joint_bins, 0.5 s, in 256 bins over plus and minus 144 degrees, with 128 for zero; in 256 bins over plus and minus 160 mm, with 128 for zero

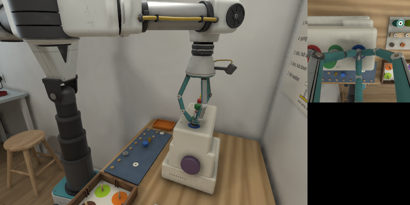R joints 89 34 -87 67 -92 91 -16, 644 -175 255, 0 0 -100, -66 -75 0, 13, tips 0 -12 198, 11 7 198, -11 7 198. Torso joints 418. Base. Camera 615 -671 500, -20 91 -36, 98 22 1

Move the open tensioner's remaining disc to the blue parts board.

130 128 128 128 129 130 128 0 128 131 127 123 125 126 133 125 126 128 128 128 128
